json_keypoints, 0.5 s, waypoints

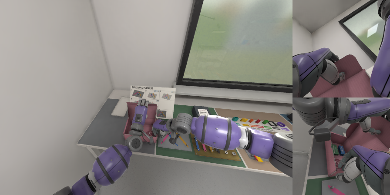R 466 -58 88, 1 0 -100, 63 78 1, 17, tips 15 31 125, 21 63 125, 4 62 125, -13 64 121. L 576 16 226, 94 -18 -28, -28 5 -96, 8, tips 16 -42 120, 21 -66 124, 4 -62 123, -13 -61 120. Base. Camera 151 3 636, 77 3 -63, 3 -100 0
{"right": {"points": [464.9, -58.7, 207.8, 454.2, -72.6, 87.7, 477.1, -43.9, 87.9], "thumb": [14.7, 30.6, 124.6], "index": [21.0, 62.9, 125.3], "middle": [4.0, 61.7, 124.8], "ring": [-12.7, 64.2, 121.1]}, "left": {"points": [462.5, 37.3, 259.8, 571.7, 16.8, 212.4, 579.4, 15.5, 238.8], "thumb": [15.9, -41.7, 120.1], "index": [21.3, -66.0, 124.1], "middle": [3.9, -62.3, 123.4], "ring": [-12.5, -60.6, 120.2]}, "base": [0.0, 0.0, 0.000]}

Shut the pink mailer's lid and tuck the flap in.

{"right": {"points": [465.7, -59.8, 201.9, 452.3, -76.2, 82.1, 477.9, -44.3, 81.8], "thumb": [14.8, 30.5, 124.7], "index": [21.0, 62.7, 125.9], "middle": [3.9, 69.6, 128.8], "ring": [-12.7, 64.5, 121.2]}, "left": {"points": [461.8, 37.3, 209.7, 577.1, 15.9, 182.5, 580.0, 15.3, 202.3], "thumb": [17.0, -51.3, 117.8], "index": [20.6, -53.5, 121.8], "middle": [4.3, -55.7, 122.4], "ring": [-12.1, -59.1, 120.2]}}
